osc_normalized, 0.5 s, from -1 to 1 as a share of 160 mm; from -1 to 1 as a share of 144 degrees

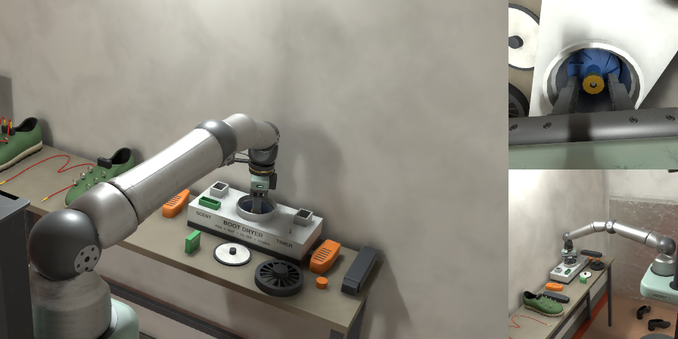R 752 -38 74, 0 0 -100, 91 41 0, 39. Base. Camera -631 -595 975, 82 34 -46, 43 -90 10

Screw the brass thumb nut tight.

[0.000, 0.001, -0.001, 0.000, 0.000, 0.017, 1.00, 0.000, 0.000, 0.000]
